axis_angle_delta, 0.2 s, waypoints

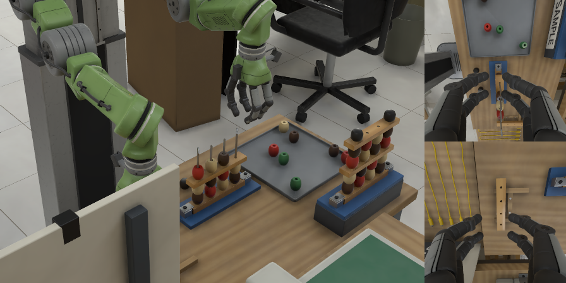R 552 -272 131, 0 0 -100, -1 100 0, 45, tips 18 -30 147, 18 31 146, -18 31 146, -18 -31 146. L 456 109 200, 1 0 -100, 100 -5 1, 23, tips 19 19 147, 18 -19 147, -18 -20 146, -18 19 146. Base. Camera 1361 -853 1019, -60 57 -57, 67 74 3

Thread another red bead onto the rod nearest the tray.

right position: 0.0 0.0 0.0; gripper: 4.6; index: 0.0 0.0 0.0; middle: 0.0 0.0 0.0; ring: 0.0 0.0 0.0
left position: -0.8 4.6 -3.0; rotation: 0.19 0.17 -0.97 2.1; gripper: 2.3; thumb: 0.0 0.0 0.0; index: 0.0 0.0 0.0; ring: 0.0 0.0 0.0
base: 0.0 0.0 0.0
